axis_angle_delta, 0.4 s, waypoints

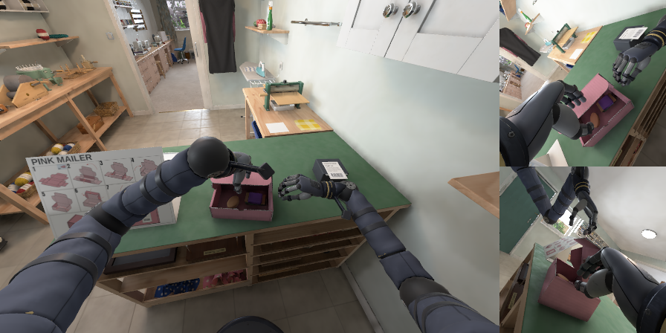R 514 -149 109, 12 78 -62, 11 61 78, 10, tips 15 34 125, 21 59 126, 4 59 125, -12 60 122, -27 62 109. L 477 -1 234, 8 -3 -100, -93 35 -9, 45, tips 15 -17 124, 21 -77 125, 4 -77 125, -12 -77 121, -27 -79 109. Base. Head -3 42. Camera 133 -4 605, 74 -4 -67, -5 -100 0

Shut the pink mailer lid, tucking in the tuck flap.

right position: -0.2 2.1 -2.9; rotation: 0.99 -0.13 0.08 7.2; gripper: 1.1; thumb: 0.0 0.0 0.0; index: 0.0 0.1 -0.1; middle: 0.0 0.0 0.0; ring: 0.0 0.1 0.0; little: 0.0 0.1 0.0
left position: 8.1 0.3 -0.4; rotation: 0.10 0.35 0.93 14.6; gripper: 4.5; thumb: 0.0 0.0 0.0; index: 0.0 0.0 0.0; middle: 0.0 0.0 0.0; ring: 0.0 0.0 0.0; little: 0.0 0.0 0.0
base: 0.0 0.0 0.0
